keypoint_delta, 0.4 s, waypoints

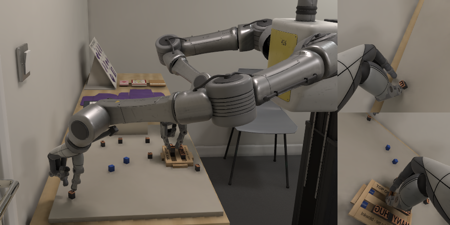R 28 505 1211, 0 100 0, -99 1 -11, 4, tips 16 36 135, 17 64 136, 7 47 75, -11 44 66. L -260 514 941, 0 100 0, 80 0 -61, 10, tips 16 -32 134, 17 -69 136, 7 -47 80, -10 -43 71. Base. Camera 577, 1 31 95, 100 -3 0

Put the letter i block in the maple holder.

R501514499496500499505500501t501506499i501495499m500500501r500500501 L500500500496500503504500497t500500500i500500500m500501500r500500500 B500500500
